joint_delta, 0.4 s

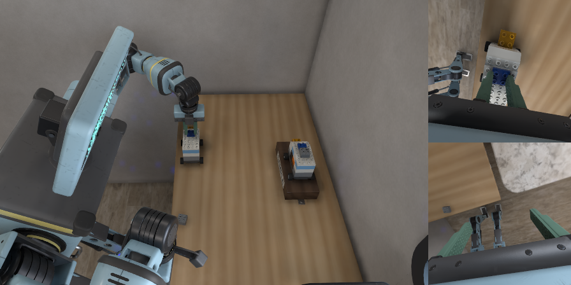R joints 151 52 -92 124 -61 97 -106, 376 -212 294, 0 0 -100, 0 -100 0, 110. L joints 94 90 -64 130 -90 89 -45, 355 411 121, 0 0 -100, 100 9 0, 25. Torso joints 361. Base. Camera 502 -498 1066, -4 67 -74, 100 6 0

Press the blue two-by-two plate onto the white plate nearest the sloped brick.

R501500501500501501500500 L500500503501502504501513 B500500500
